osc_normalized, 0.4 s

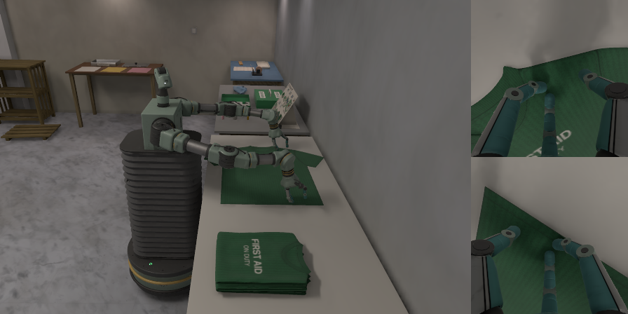R 724 -313 22, 26 0 -97, -97 0 -26, 43, tips 0 -60 147, 12 7 147, -12 7 147. L 722 315 22, 26 0 -97, 97 0 26, 42, tips 0 60 147, 12 -7 147, -12 -7 147. Base. Camera 393 -1780 983, 2 90 -44, 100 -1 2

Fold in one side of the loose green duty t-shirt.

[0.000, -0.004, -0.011, 0.000, 0.000, 0.000, 0.40, 0.000, 0.000, 0.000, 0.000, 0.000, 0.000, 0.000, 0.000, 0.000, -0.001, 0.002, -0.012, 0.000, 0.000, 0.000, 0.41, 0.000, 0.000, 0.000, 0.000, 0.000, 0.000, 0.000, 0.000, 0.000, 0.000, 0.000, 0.000]
